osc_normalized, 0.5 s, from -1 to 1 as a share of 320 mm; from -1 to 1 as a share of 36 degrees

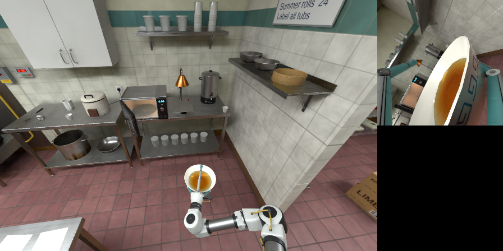R 691 -83 160, 98 -19 -4, -4 1 -100, 139, tips 0 -76 199, 66 38 200, -66 38 199. Base. Head 0 36. Camera 115 -6 984, 81 0 -59, 0 -100 0

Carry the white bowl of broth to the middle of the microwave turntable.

[0.000, 0.000, 0.000, 0.000, 0.000, 0.000, -0.42, 0.000, 0.000, 0.000, 0.003, 0.002, -0.004, 0.000, 0.000, 0.000, 0.057, -0.010, 0.021, 0.000, 0.000]
